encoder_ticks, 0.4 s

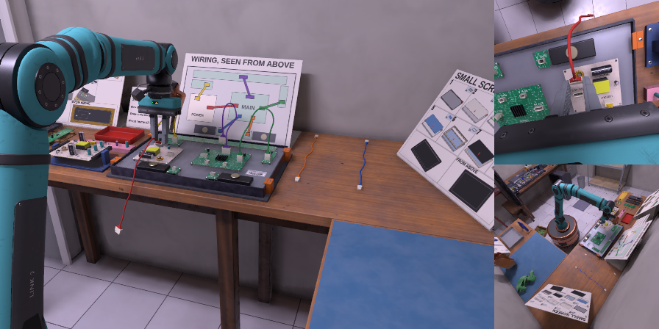R joints -15 17 85 1 88 7, 765 197 899, -18 -2 -98, -15 99 0, 21. Base. Camera -105 -508 1347, 81 40 -44, 44 -90 -1
1874,2246,3011,2064,3050,2124,21,0,0,2048

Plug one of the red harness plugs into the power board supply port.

1877,2283,2973,2065,3082,2121,0,0,0,2048
